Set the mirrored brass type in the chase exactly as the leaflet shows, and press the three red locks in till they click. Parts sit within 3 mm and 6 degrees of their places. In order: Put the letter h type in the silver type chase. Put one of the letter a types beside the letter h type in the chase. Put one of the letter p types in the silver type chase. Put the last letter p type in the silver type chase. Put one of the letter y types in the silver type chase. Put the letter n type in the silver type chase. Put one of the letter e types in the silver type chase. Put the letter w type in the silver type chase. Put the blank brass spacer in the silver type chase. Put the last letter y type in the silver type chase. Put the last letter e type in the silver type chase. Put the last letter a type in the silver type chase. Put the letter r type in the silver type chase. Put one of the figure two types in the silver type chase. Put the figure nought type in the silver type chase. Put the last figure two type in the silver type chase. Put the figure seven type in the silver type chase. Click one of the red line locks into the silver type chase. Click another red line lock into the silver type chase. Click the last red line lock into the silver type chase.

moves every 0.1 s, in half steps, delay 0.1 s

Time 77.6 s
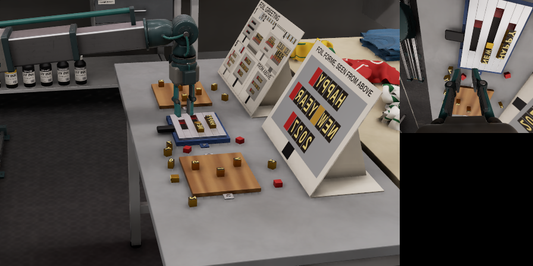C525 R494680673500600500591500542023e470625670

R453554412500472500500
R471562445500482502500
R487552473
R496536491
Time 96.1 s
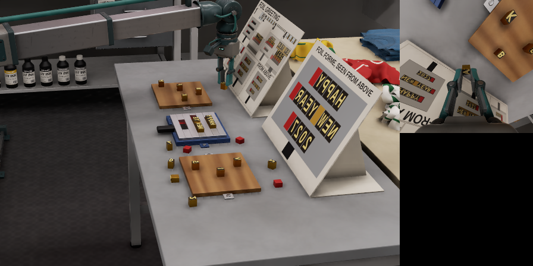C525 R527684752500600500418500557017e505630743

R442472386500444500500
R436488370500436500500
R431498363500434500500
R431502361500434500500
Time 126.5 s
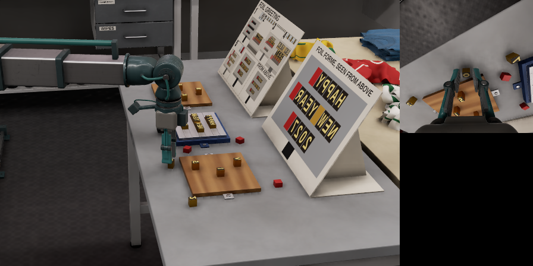C525 R487695636500600500522500598027e462639639

hold
hold
hold
hold
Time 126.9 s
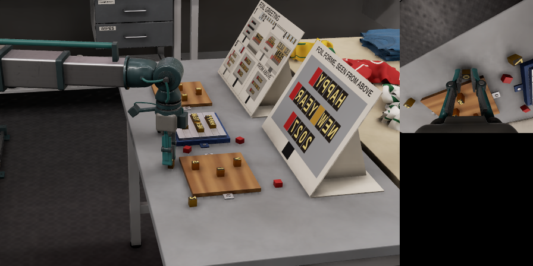C525 R487697636500600500521500598020e462640639

hold
R500498500
R500488500
R500472502500502500500
R500444508500506500500
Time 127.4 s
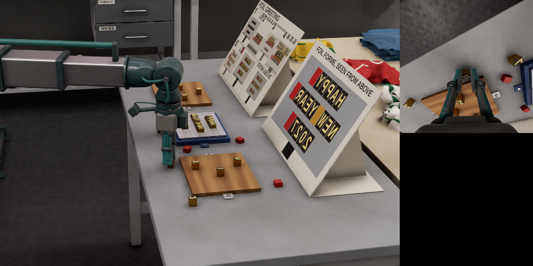C525 R487696636500600500521500598017e462640639

R502420521500512500500
R505414542500526500500
R510422568500540500500
R515448601500558502500
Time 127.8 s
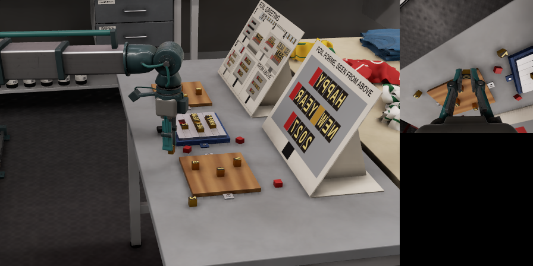C525 R487685639500600500527500596017e462630641

R520470627500574502500
R522490646500584500500
R523498654500590500500
R523502654500592500500
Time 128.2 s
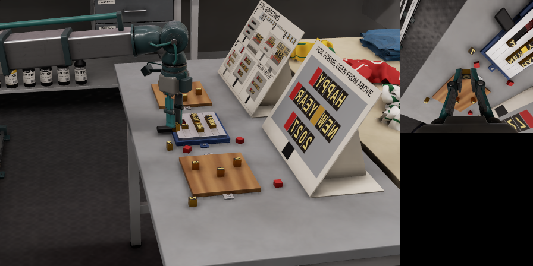C525 R490678658500600500561500579017e466624658

R521506650502590500500
R519522633502578498500
R514540609502564498500
R509554573500544500500
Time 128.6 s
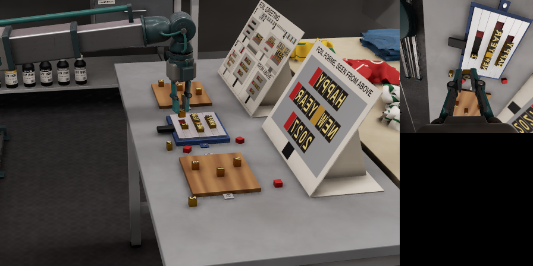C525 R494679683500600500592500539017e470625679

R505556544500526500500
R502544519500512500500
R501530506
R500516502
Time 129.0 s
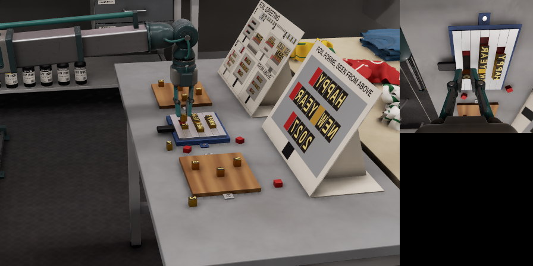C525 R495688693500600500598500520017e471633688

R500508500
hold
hold
hold
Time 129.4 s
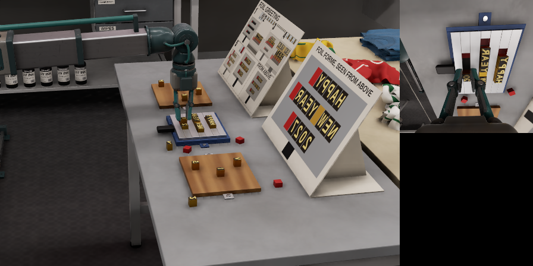C525 R495690693500600500598500520017e471635688

hold
R501502496
R501504494
R501508494
R501510496
R500512498
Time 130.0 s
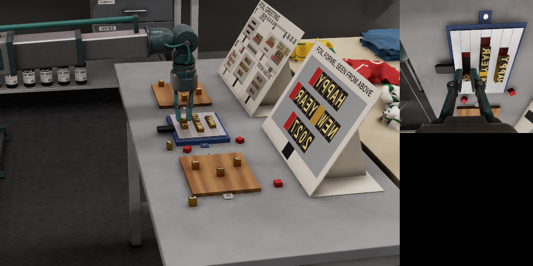C525 R495691692500600500598500520017e471635687

R500512498
R500510498
R501508496
R500506498
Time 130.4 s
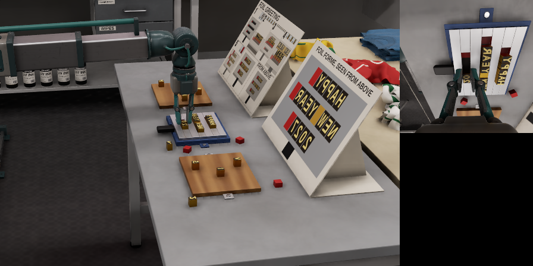C525 R495693692500600500598500520017e471637687

R500504498500500500510
hold
hold
hold
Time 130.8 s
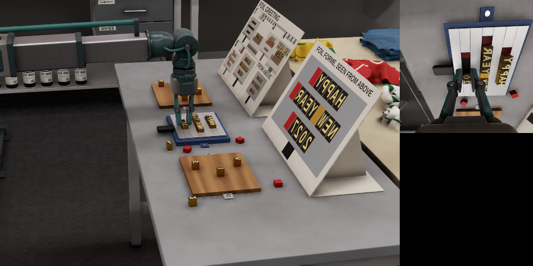C525 R496694692500600500598500520017e471637687

hold
hold
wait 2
R500486500
R500470498
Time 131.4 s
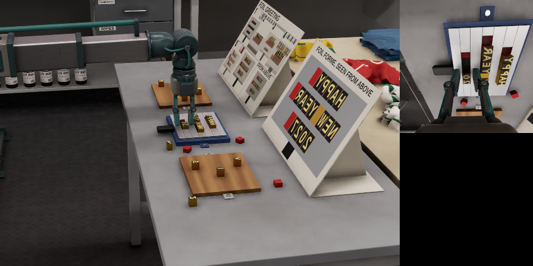C525 R496694691500600500598500520027e471637687

R501442486
R503424468
R505422436
R507434401500498500500
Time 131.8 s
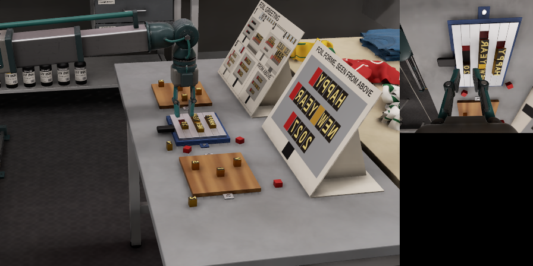C525 R496684689500600500598500520027e471631685

R509460371
R511480351500496500500
R513494341
R512498337500496500500
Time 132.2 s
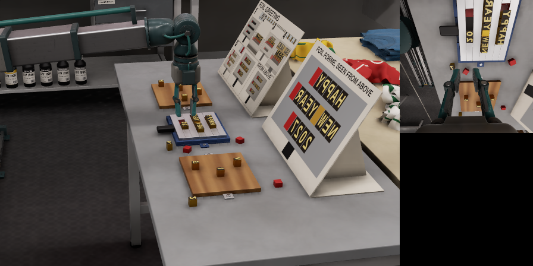C525 R497678668500600500598500521027e472624668

R512500337500496500500
R512500337
R512500337498496500500
R512500337498496500500
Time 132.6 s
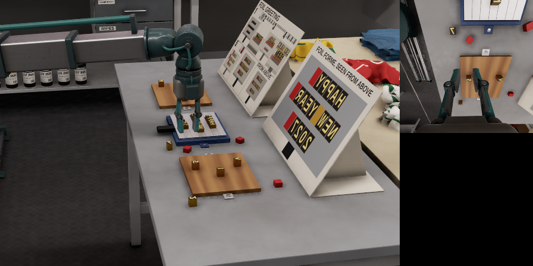C525 R500677641500600501597500523027e474623645

R512500337498496500500
R512502339500496500500
R512504339500496500500
R511510341
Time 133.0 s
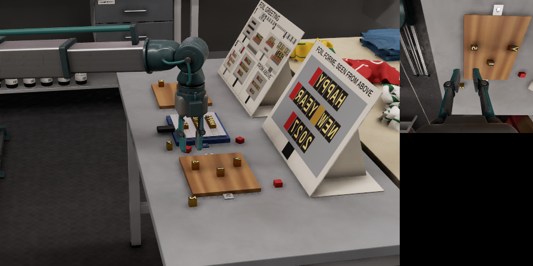C525 R502678613500600501597500526027e477623621

R510530357498496500500
R509552381
R506568422
R503566456
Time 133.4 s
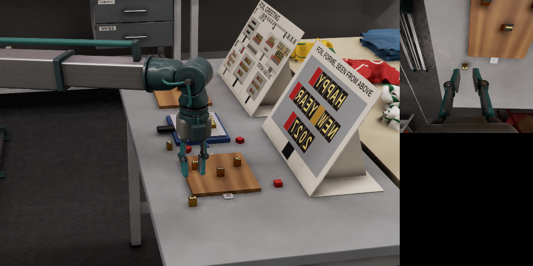C525 R503683590500600501596500528027e479627599

R500552480
R499534494
R500518498
hold
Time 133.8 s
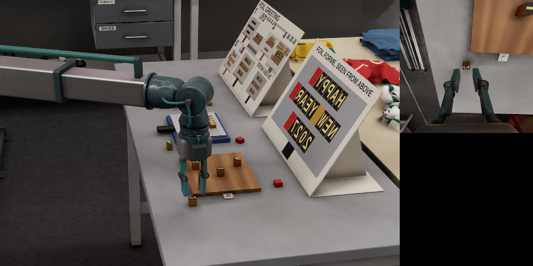C525 R503691586500600500596500528027e480635594

hold
hold
hold
R500510502
R500518502
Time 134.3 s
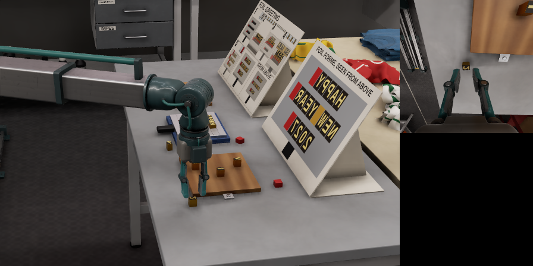C525 R503692586500600500596500528027e480636595

R500526502
R500524500
R500518500
R500510500500500500480
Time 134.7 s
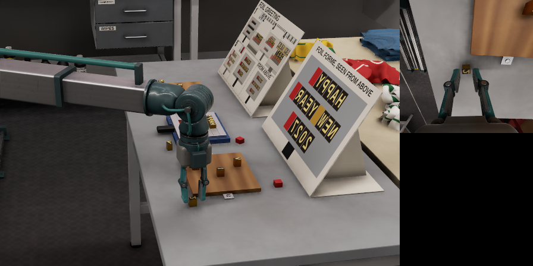C525 R503696587500600500596500528027e480639595

hold
hold
hold
hold
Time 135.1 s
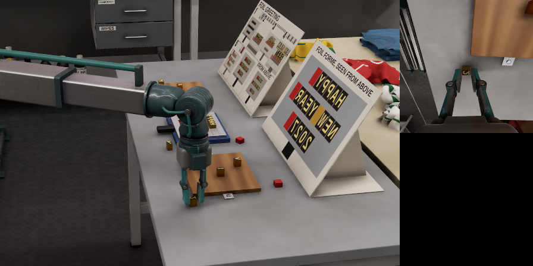C525 R503697587500600500596500528018e480640595

hold
R500498500
R500488500
R500472500500498500500
R501440506500494500500
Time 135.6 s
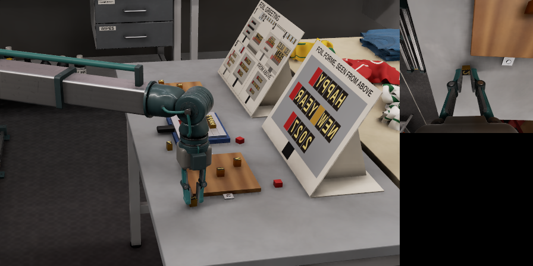C525 R503697587500600500596500528017e480640595

R499414516500486500500
R496404538500470500500
R495414560500452500500
R492442586500432500500
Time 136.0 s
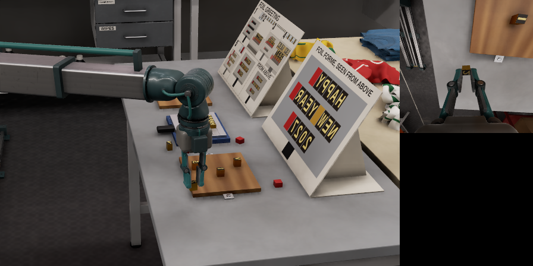C525 R503685589500600500594500535017e479629597

R492468605500416500500
R489488618500406502500
R490496623500402500500
R490498625500400500500
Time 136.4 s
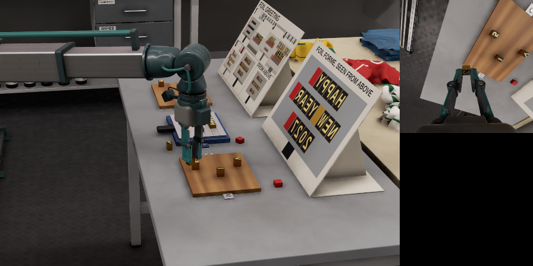C525 R502677605500600500570500571017e478623611

R490500625502400500500
R490500627502400500500
R490500625502400500500
R490500625500400500500
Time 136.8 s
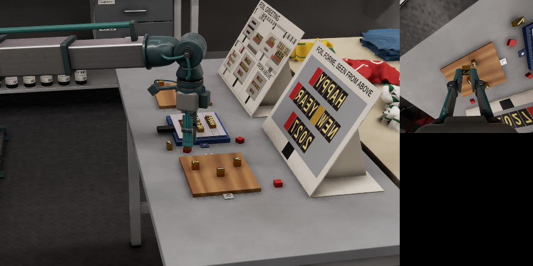C525 R501677623500600500527500596017e476623629

R490498625500400500500
R490500627500400500500
R490500627500398500500
R490500625500398500500
